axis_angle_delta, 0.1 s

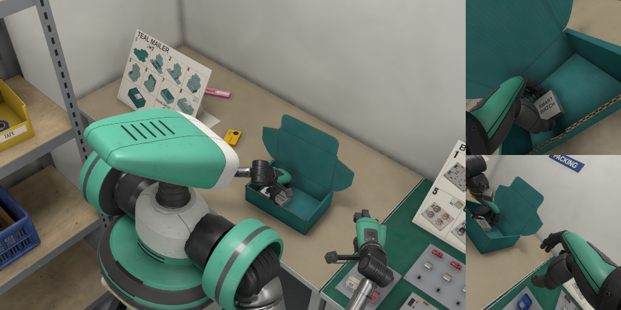R 432 -299 164, 45 27 -85, 74 43 52, 59, tips 15 10 124, 24 84 125, 7 84 125, -10 40 66, -22 39 60. L 510 14 26, 3 6 -100, -100 6 -3, 56, tips 15 -11 125, 21 -82 126, 4 -83 125, -12 -76 118, -28 -79 109. Base. Camera -427 -555 1269, 55 46 -70, 64 -77 0

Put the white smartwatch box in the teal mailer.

right position: 0.1 0.0 0.0; gripper: 6.0; thumb: 0.0 0.0 0.0; index: 0.0 0.0 0.0; middle: 0.0 0.0 0.0; ring: 0.0 0.0 -0.1; little: 0.0 0.0 0.0
left position: -0.1 0.1 -0.6; rotation: -0.28 0.95 0.15 1.1; gripper: 6.9; thumb: 0.0 0.9 -0.1; index: 0.0 -0.8 -0.1; middle: 0.0 -0.8 0.0; ring: -0.1 -1.2 0.2; little: 0.1 -0.9 0.0
base: 0.0 0.0 0.0
